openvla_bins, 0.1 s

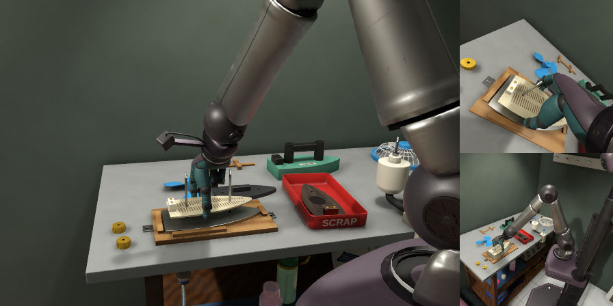R -60 107 848, -4 95 31, -27 -31 91, 75, tips 15 2 124, 24 92 126, 6 91 125, -10 43 56, -22 42 51. Base. Camera 426, 1 -95 -32

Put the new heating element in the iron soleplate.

128 131 129 128 128 128 161 128 128 128 128 128 128 128 128 128 128 128 128 128 128 128 128 128 128
